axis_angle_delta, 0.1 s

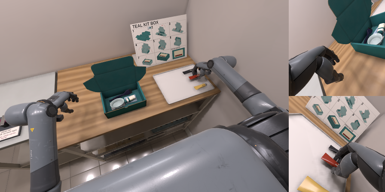R 513 -572 889, 2 0 -100, 100 2 2, 20, tips 17 26 124, 25 64 124, 6 61 125, -13 40 61. L 522 211 962, 14 -5 -99, -89 43 -15, 40, tips 17 -19 123, 26 -75 125, 6 -75 124, -15 -75 121. Base. Camera 116 -26 1497, 51 -20 -84, -36 -93 0

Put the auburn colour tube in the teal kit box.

right position: 0.0 0.0 2.2; rotation: 0.57 -0.82 -0.05 0.1; gripper: 0.5; thumb: 0.0 0.6 -0.1; index: 0.0 -0.2 -0.1; middle: 0.0 -0.3 -0.2; ring: 0.0 0.1 -0.2
left position: 0.0 0.0 0.0; gripper: 4.0; thumb: 0.0 -0.1 0.0; index: 0.0 0.0 0.0; middle: 0.0 0.0 0.0; ring: 0.0 0.0 0.0
